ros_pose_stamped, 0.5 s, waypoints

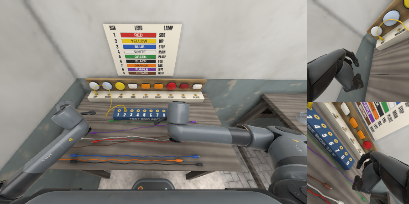R 440 -120 154, 1 -30 -95, 100 5 -1, 10, tips 17 27 108, 26 65 109, 6 44 75, -13 40 67. L 456 452 158, 10 43 -90, -78 -53 -34, 11, tips 17 -27 107, 26 -65 109, 6 -44 75, -13 -41 66. Base. Head 0 49. Camera 128 0 631, 66 0 -75, 0 -100 0
right_pose: {position: {x: 0.4395, y: -0.1203, z: 0.1545}, orientation: {x: 0.681, y: 0.717, z: -0.107, w: 0.107}}
right_gripper: {position: 0.0104}
right_thumb: {thumb_x: 0.0172, thumb_y: 0.0275, thumb_z: 0.1080}
right_index: {index_x: 0.0256, index_y: 0.0650, index_z: 0.1093}
right_middle: {middle_x: 0.0056, middle_y: 0.0438, middle_z: 0.0750}
right_ring: {ring_x: -0.0131, ring_y: 0.0403, ring_z: 0.0667}
left_pose: {position: {x: 0.4556, y: 0.4522, z: 0.1577}, orientation: {x: -0.873, y: 0.431, z: 0.050, w: 0.222}}
left_gripper: {position: 0.0107}
left_thumb: {thumb_x: 0.0173, thumb_y: -0.0274, thumb_z: 0.1075}
left_index: {index_x: 0.0256, index_y: -0.0653, index_z: 0.1088}
left_middle: {middle_x: 0.0056, middle_y: -0.0439, middle_z: 0.0746}
left_ring: {ring_x: -0.0132, ring_y: -0.0407, ring_z: 0.0664}
base: {forward: 0.0000, left: 0.0000, turn_left: 0.000}
head: {pan: 0.000, tilt: 0.850}

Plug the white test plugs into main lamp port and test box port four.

right_pose: {position: {x: 0.3783, y: -0.2173, z: 0.0586}, orientation: {x: 0.694, y: 0.599, z: -0.230, w: 0.327}}
right_gripper: {position: 0.0106}
right_index: {index_x: 0.0250, index_y: 0.0651, index_z: 0.1093}
right_middle: {middle_x: 0.0056, middle_y: 0.0438, middle_z: 0.0751}
right_ring: {ring_x: -0.0131, ring_y: 0.0403, ring_z: 0.0668}
left_pose: {position: {x: 0.3801, y: 0.4529, z: 0.0608}, orientation: {x: -0.732, y: 0.554, z: 0.235, w: 0.319}}
left_thumb: {thumb_x: 0.0174, thumb_y: -0.0274, thumb_z: 0.1075}
left_index: {index_x: 0.0262, index_y: -0.0653, index_z: 0.1087}
left_middle: {middle_x: 0.0056, middle_y: -0.0439, middle_z: 0.0747}
left_ring: {ring_x: -0.0133, ring_y: -0.0407, ring_z: 0.0665}
head: {pan: 0.002, tilt: 0.850}
